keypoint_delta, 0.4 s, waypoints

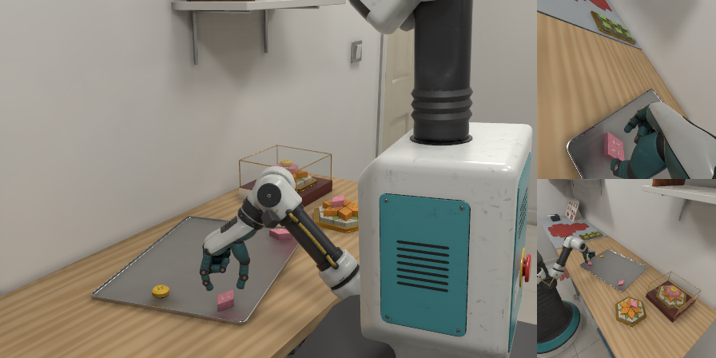R -97 558 1022, -1 100 0, -100 -1 -10, 29, tips 16 17 125, 15 77 126, 6 43 74, -10 40 66, -22 39 60. Base. Camera 610, -1 32 95, 100 2 0

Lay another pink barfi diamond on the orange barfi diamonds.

R501524499505500502496501501t500500500i500500500m500500500r500500500l501500499 B500500500
